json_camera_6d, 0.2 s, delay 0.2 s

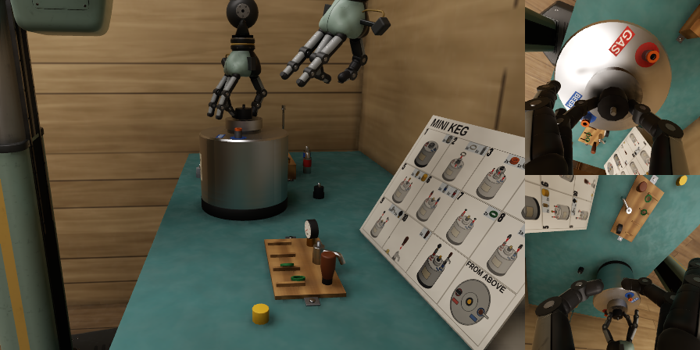R 136 -176 789, -14 89 44, -81 15 -56, 23, tips 0 -21 129, 23 102 129, 0 19 131, -23 103 129. L -48 -164 1055, 0 96 27, 86 -14 49, 38, tips 0 30 145, 23 -80 144, 0 -26 146, -23 -78 145. Base. Camera 388, 0 -96 -28
{"right": {"position": [0.136, -0.176, 0.789], "rotation": [0.569, 0.431, -0.701, -0.811, 0.153, -0.565], "gripper": 0.023, "thumb": [0.000, -0.021, 0.129], "index": [0.023, 0.102, 0.129], "middle": [0.000, 0.019, 0.131], "ring": [-0.023, 0.103, 0.129]}, "left": {"position": [-0.048, -0.164, 1.055], "rotation": [-0.505, -0.237, 0.830, 0.863, -0.138, 0.485], "gripper": 0.038, "thumb": [0.000, 0.030, 0.145], "index": [0.023, -0.080, 0.144], "middle": [0.000, -0.026, 0.146], "ring": [-0.023, -0.078, 0.145]}, "base": [0.000, 0.000, 0.000]}

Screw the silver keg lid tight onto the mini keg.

{"right": {"position": [0.136, -0.176, 0.789], "rotation": [0.569, 0.430, -0.701, -0.811, 0.153, -0.565], "gripper": 0.023, "thumb": [0.000, -0.021, 0.129], "index": [0.023, 0.103, 0.130], "middle": [0.000, 0.020, 0.131], "ring": [-0.023, 0.102, 0.130]}, "left": {"position": [-0.048, -0.164, 1.056], "rotation": [0.308, -0.266, 0.914, 0.951, 0.084, -0.296], "gripper": 0.023, "thumb": [0.000, 0.013, 0.140], "index": [0.023, -0.078, 0.145], "middle": [0.000, -0.003, 0.138], "ring": [-0.023, -0.078, 0.145]}, "base": [0.000, 0.000, 0.000]}
